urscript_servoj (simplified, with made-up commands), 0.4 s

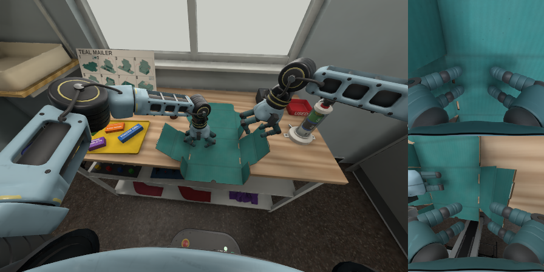R joints 110 46 -106 102 -70 76 -38, 470 -139 145, 0 21 -98, 1 -98 -21, 39, tips 19 -28 112, 19 28 112, -19 27 112, -19 -27 112. L joints 97 17 -117 81 -79 67 -30, 504 61 -1, 0 0 -100, 1 -100 0, 39, tips 19 27 112, 19 -27 112, -19 -28 112, -19 28 112. Torso joints 605. Base. Head 6 50. Camera 126 6 521, 63 6 -77, 10 -100 0
right: servoj([1.9191, 0.8013, -1.8528, 1.7877, -1.2133, 1.3249, -0.6588])
right: rq_move(166)
right: set_thumb([0.019, -0.028, 0.112])
right: set_index([0.019, 0.028, 0.112])
right: set_middle([-0.019, 0.027, 0.112])
right: set_ring([-0.019, -0.027, 0.112])
left: servoj([1.6894, 0.2968, -2.0367, 1.4091, -1.3731, 1.1680, -0.5196])
left: rq_move(167)
left: set_thumb([0.019, 0.027, 0.112])
left: set_index([0.019, -0.027, 0.112])
left: set_middle([-0.019, -0.028, 0.112])
left: set_ring([-0.019, 0.028, 0.112])
set_torso([0.605])
set_base([0.000, 0.000, 0.0000])
set_head([0.0983, 0.8805])

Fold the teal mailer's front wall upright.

right: servoj([2.0187, 0.6156, -1.8912, 1.9409, -1.3734, 1.3315, -0.3146])
right: set_index([0.019, 0.027, 0.112])
right: set_ring([-0.019, -0.028, 0.112])
left: servoj([1.6724, 0.2892, -2.0479, 1.4002, -1.3846, 1.1515, -0.5142])
left: rq_move(159)
left: set_thumb([0.019, 0.030, 0.112])
left: set_index([0.019, -0.030, 0.114])
left: set_middle([-0.019, -0.032, 0.114])
left: set_ring([-0.019, 0.033, 0.114])
set_base([0.000, 0.000, -0.0004])
